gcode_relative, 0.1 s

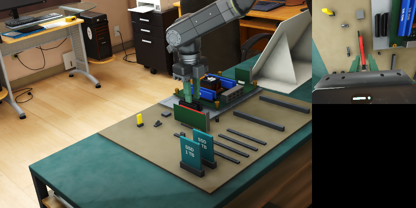R 596 114 118, 0 -1 -100, -3 -100 1, 26. Base. Camera -230 970 670, 69 -58 -43, -68 -73 -10

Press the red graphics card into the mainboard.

G91 G1 X-0.2 Y1.4 Z-6.6 A0.1 B-0.1 C0.2 S25.6
